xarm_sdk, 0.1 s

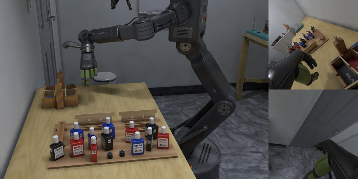R 423 53 386, 0 0 -100, 100 0 0, 96, tips 15 -12 123, 21 106 124, 4 106 125, -13 107 122, -28 104 102. L 350 641 112, -6 5 -100, 47 -88 -7, 16, tips 15 -32 124, 24 -62 125, 6 -62 125, -10 -39 63, -22 -40 57. Base. Camera -342 1798 611, 34 -86 -37, -93 -36 0
right.set_servo_cartesian([423.0, 52.5, 385.9, -179.9, 0.1, 90.0])
right.set_gripper_position(850)
right.move_thumb(15.0, -12.0, 123.1)
right.move_index(21.1, 105.7, 124.2)
right.move_middle(4.0, 106.3, 125.3)
right.move_ring(-12.5, 106.7, 121.6)
right.move_little(-28.1, 104.4, 102.2)
left.set_servo_cartesian([350.0, 640.7, 111.8, -175.9, 1.5, 28.4])
left.set_gripper_position(138)
left.move_thumb(15.3, -31.6, 123.9)
left.move_index(23.7, -62.2, 125.2)
left.move_middle(6.0, -62.1, 125.3)
left.move_ring(-9.9, -39.3, 63.4)
left.move_little(-22.0, -40.2, 56.9)
base.move(0.0, 0.0, 0.0)

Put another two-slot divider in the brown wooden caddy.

right.set_servo_cartesian([423.6, 52.2, 385.7, -179.9, 0.1, 90.0])
right.move_thumb(14.9, -12.0, 123.1)
left.set_servo_cartesian([296.0, 650.4, 114.2, -176.0, 1.5, 28.8])
left.set_gripper_position(136)
left.move_thumb(15.4, -31.3, 123.9)
left.move_index(23.7, -62.3, 125.2)
left.move_middle(6.0, -62.2, 125.3)
left.move_ring(-9.9, -39.3, 65.4)
left.move_little(-21.7, -39.9, 58.7)
